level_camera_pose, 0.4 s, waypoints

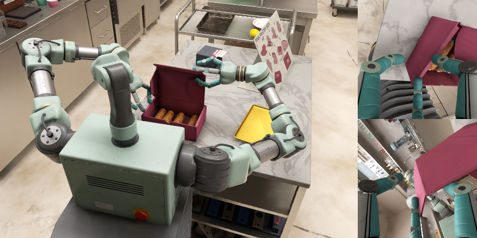R 78 629 1091, -96 9 27, -20 45 -87, 56, tips 0 -37 147, 23 25 146, -35 14 148. L -153 781 1068, 35 93 -9, 72 -21 66, 53, tips 0 37 145, 31 -18 147, -27 -14 143. Base. Camera 867, 0 62 78, 100 0 0
R519657523404509527480545413056t500500500i500500500m500500500 L462695517535593491572479566053t500500500i500500500m500500500 B500500500

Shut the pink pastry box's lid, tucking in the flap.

R519659523405513528483554417056t500503500i509495501m504505499 L461700516532594488572483567057t500500501m495496503
